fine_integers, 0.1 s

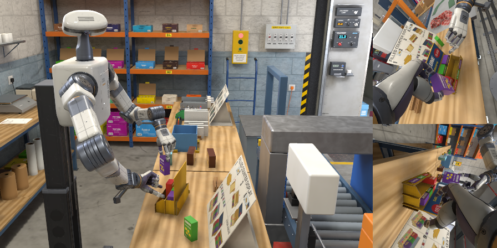R 378 -134 130, 84 15 -53, -18 98 0, 51, tips 15 1 124, 15 92 126, 6 43 74, -10 40 66, -22 40 59. L 383 69 208, 3 2 -100, -50 87 0, 33, tips 15 -14 124, 15 -79 125, 6 -45 62, -10 -42 56, -22 -42 51. Base. Camera 500 -1611 890, -1 96 -29, 100 1 1
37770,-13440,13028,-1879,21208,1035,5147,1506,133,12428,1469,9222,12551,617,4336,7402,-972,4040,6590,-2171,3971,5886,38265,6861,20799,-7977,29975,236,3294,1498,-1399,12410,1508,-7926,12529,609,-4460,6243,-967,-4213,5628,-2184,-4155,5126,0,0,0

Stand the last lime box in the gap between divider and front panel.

40143,-17695,13228,-2897,21118,1601,5168,1521,105,12417,1480,9294,12543,618,4314,7386,-974,4052,6549,-2071,3871,5986,36563,3587,20698,-4944,30685,106,1763,1495,-2321,12325,1575,-7057,12436,610,-4462,6234,-982,-4146,5672,-2126,-4087,5134,-1,15,4
